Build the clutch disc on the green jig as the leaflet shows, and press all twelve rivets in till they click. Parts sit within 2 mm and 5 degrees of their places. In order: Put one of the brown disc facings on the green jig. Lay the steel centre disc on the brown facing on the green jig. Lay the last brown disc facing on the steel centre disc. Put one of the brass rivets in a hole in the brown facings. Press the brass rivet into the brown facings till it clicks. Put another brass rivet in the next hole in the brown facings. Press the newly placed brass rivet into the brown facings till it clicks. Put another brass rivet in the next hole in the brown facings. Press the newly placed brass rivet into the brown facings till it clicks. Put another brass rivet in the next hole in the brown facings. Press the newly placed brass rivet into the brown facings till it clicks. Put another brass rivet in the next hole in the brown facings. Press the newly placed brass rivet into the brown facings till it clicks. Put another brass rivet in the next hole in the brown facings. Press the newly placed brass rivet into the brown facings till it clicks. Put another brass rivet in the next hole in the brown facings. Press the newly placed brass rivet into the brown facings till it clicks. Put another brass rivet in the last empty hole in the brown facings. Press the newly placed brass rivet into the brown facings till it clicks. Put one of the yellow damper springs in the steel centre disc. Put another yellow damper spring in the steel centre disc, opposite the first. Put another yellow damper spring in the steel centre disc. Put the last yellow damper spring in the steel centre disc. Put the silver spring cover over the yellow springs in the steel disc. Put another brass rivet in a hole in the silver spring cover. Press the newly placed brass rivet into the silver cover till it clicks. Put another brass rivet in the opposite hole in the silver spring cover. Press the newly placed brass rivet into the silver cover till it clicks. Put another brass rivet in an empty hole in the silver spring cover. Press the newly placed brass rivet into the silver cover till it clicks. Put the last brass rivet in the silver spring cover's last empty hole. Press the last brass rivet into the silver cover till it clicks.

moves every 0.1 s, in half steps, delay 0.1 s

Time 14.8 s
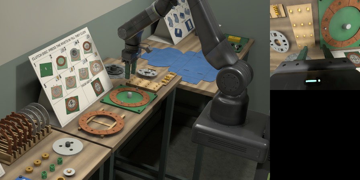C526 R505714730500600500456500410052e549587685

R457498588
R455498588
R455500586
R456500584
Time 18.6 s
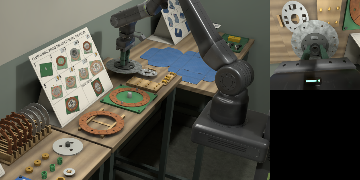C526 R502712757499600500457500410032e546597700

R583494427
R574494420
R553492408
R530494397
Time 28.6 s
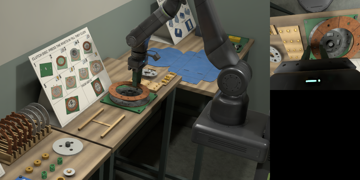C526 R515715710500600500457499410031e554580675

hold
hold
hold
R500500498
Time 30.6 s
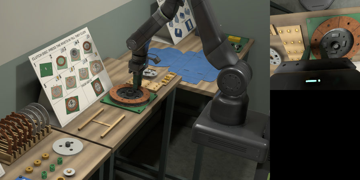C526 R515719711500600500457500410031e551582677

R502504500504500498500
hold
R502500498
hold
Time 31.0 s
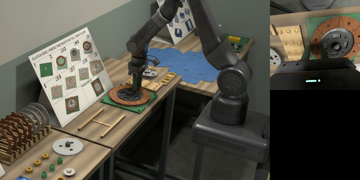C526 R515721711501600503457503410032e550583676

hold
R502498498500500500511
hold
hold
hold
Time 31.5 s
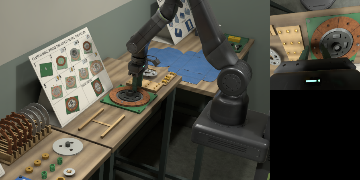C526 R515721711501600503457503410043e550583676

R502492500
R502480500
R521476506500500500479
R551482516
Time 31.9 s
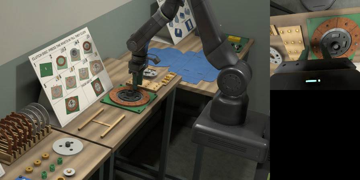C526 R516718711501600503457503410043e551582676

R576492522498500502500
R582498524496500502500
R570504519496500500500
R543510513
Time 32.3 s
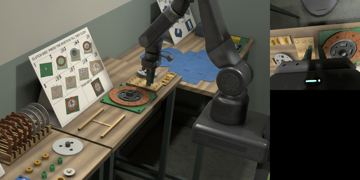C526 R531717716500600500457500410022e560578679

R522510504500500500500
hold
hold
hold
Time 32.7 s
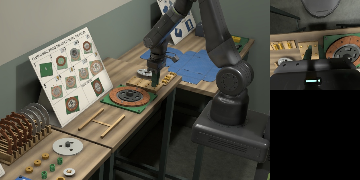C526 R535718717500600500457500410022e561578681

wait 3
R502506498
R502514498
R502516498
R502514498
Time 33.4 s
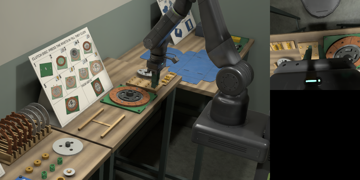C526 R535720717500600500457500410022e560579682

R502508498
hold
hold
R500498498500500500479
hold
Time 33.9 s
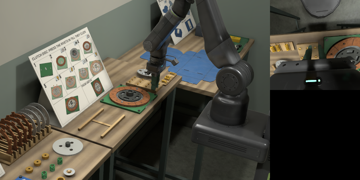C526 R535722717500600500457500410022e558580683

hold
R502500500
hold
hold
R502494500
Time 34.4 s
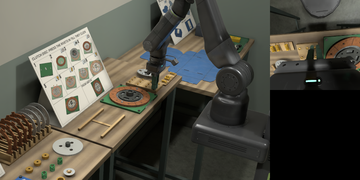C526 R535722717500600500457500410008e558580683

R502486500
R496476496
R485466487
R464470471
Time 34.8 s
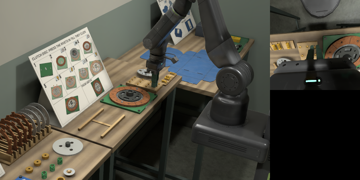C526 R534718717500600500457500410008e560579681

R438486455
R436502455
R459514469
R483514485
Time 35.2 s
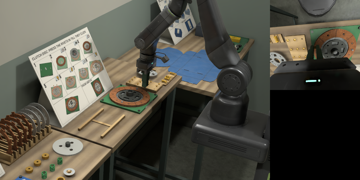C526 R523716708500600500457501410008e558578675

R496506494
hold
hold
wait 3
R502506498
